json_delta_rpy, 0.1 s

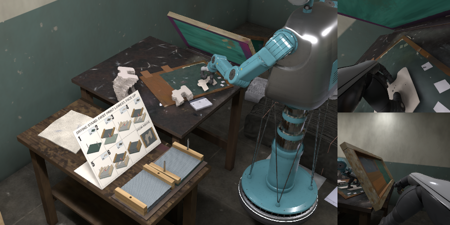R 241 -339 199, 43 61 -67, 89 -17 41, 96, tips 15 -12 123, 21 106 124, 4 106 125. L 554 18 70, 0 0 -100, -97 25 0, 17, tips 17 -24 107, 17 -68 108, 6 -44 68. Base. Camera -652 1871 1500, 50 -62 -60, -78 -63 1

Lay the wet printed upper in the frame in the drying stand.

{"left": {"position": {"x": -2.1, "y": 5.8, "z": 13.5}, "rotation": {"roll": 0.0, "pitch": 0.0, "yaw": 0.5}, "grip": 0.02}}
